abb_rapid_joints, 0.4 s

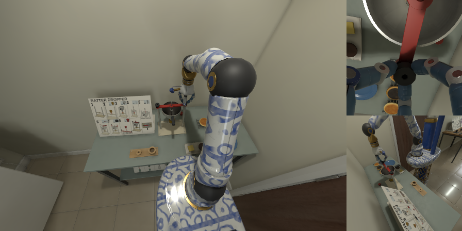R joints 17 20 13 97 -4 63 23, 510 -48 286, 0 1 -100, 91 -42 0, 20, tips 0 -18 145, 17 9 145, -15 9 144. Torso joints 587. Base. Camera 15 135 806, 61 -13 -78, -21 -98 0
MoveAbsJ [17.0,20.0,13.2,97.4,-4.3,63.0,22.5], vmax, fine, tool0;
g_MoveTo 20.3;
Set_thumb [0.0,-18.1,144.7];
Set_index [16.6,8.9,144.7];
Set_middle [-14.7,9.4,144.3];
Set_torso [587.2];
Set_base [0.0,0.0,0.0];

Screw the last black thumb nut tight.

MoveAbsJ [9.5,19.3,3.8,97.7,-0.6,62.5,70.6], vmax, fine, tool0;
g_MoveTo 18.0;
Set_thumb [0.0,10.6,126.8];
Set_index [-18.7,-9.6,115.8];
Set_middle [16.4,-12.7,116.3];
Set_base [0.1,0.0,0.0];
